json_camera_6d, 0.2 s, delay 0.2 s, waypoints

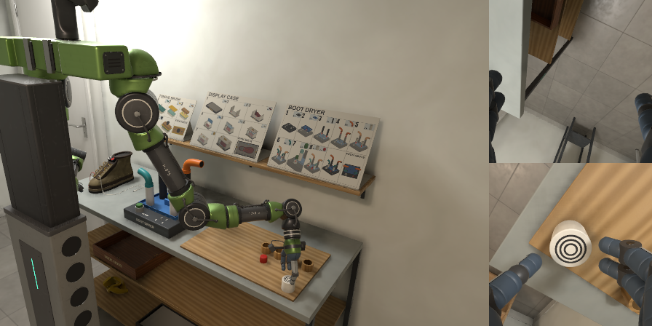R 164 402 1291, -4 92 38, -16 -39 91, 56, tips 0 -37 145, 12 36 146, -12 36 146. L -835 169 1678, -24 70 67, -36 57 -73, 126, tips 0 75 145, 12 -74 147, -12 -74 147. Base. Camera 1700, 4 -94 -35
{"right": {"position": [0.164, 0.402, 1.291], "rotation": [-0.986, 0.026, -0.165, -0.162, -0.386, 0.908], "gripper": 0.056, "thumb": [0.000, -0.037, 0.145], "index": [0.012, 0.036, 0.146], "middle": [-0.012, 0.036, 0.146]}, "left": {"position": [-0.835, 0.169, 1.678], "rotation": [0.900, 0.420, -0.117, -0.363, 0.573, -0.734], "gripper": 0.126, "thumb": [0.000, 0.075, 0.145], "index": [0.012, -0.074, 0.147], "middle": [-0.012, -0.074, 0.147]}, "base": [0.000, 0.000, 0.000]}

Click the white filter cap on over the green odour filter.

{"right": {"position": [0.162, 0.430, 1.301], "rotation": [-0.985, 0.031, -0.172, -0.171, -0.386, 0.907], "gripper": 0.058, "thumb": [0.000, -0.038, 0.145], "index": [0.012, 0.037, 0.146], "middle": [-0.012, 0.037, 0.146]}, "left": {"position": [-0.834, 0.169, 1.678], "rotation": [0.896, 0.427, -0.123, -0.373, 0.573, -0.729], "gripper": 0.126, "thumb": [0.000, 0.075, 0.145], "index": [0.012, -0.074, 0.147], "middle": [-0.012, -0.074, 0.147]}, "base": [0.000, 0.000, 0.001]}
